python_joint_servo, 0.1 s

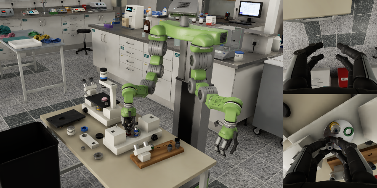R joints -28 7 45 60 122 146 -4, 500 29 109, 0 0 -100, -90 44 0, 0, tips 19 -6 147, 18 6 147, -18 7 147, -18 -5 147. L joints 60 -2 83 28 126 140 59, 313 606 176, 0 0 -100, -99 10 0, 35, tips 18 25 147, 18 -25 147, -18 -25 147, -18 25 147. Torso joints 655. Base. Camera 1371 1240 976, -57 -72 -39, -79 62 2
right.servo_j([-0.491, 0.124, 0.792, 1.039, 2.125, 2.542, -0.071])
right.gripper.move(0.000)
right.move_thumb(0.019, -0.006, 0.147)
right.move_index(0.018, 0.006, 0.147)
right.move_middle(-0.018, 0.007, 0.147)
right.move_ring(-0.018, -0.005, 0.147)
left.servo_j([1.055, -0.035, 1.452, 0.492, 2.198, 2.450, 1.038])
left.gripper.move(0.035)
left.move_thumb(0.018, 0.025, 0.147)
left.move_index(0.018, -0.025, 0.147)
left.move_middle(-0.018, -0.025, 0.147)
left.move_ring(-0.018, 0.025, 0.147)
torso.move(0.655)
base.move(0.000, 0.000, 0.000)

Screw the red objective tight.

right.servo_j([-0.494, 0.154, 0.698, 1.130, 2.065, 2.612, 0.415])
right.move_thumb(0.019, -0.004, 0.145)
right.move_index(0.018, 0.001, 0.144)
right.move_middle(-0.018, 0.002, 0.144)
right.move_ring(-0.018, 0.000, 0.145)
left.servo_j([1.056, -0.039, 1.456, 0.493, 2.198, 2.452, 1.036])
left.move_thumb(0.018, 0.025, 0.146)
left.move_index(0.018, -0.025, 0.146)
left.move_middle(-0.018, -0.025, 0.146)
left.move_ring(-0.018, 0.025, 0.146)
